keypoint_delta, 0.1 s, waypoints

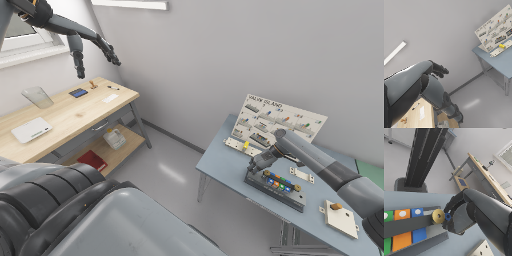R 338 647 294, 0 100 1, -96 0 -27, 16, tips 15 31 123, 25 65 124, 6 63 123, -13 41 64. L -295 166 421, 0 100 0, -51 0 -86, 96, tips 17 13 122, 29 -106 123, 6 -107 125, -18 -107 121. Base. Camera 720, 0 73 68, 100 0 0

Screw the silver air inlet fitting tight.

R497501502490499524512500477t500499500i500501500m500500500r500500500 L498501503501501499500501499 B500500500
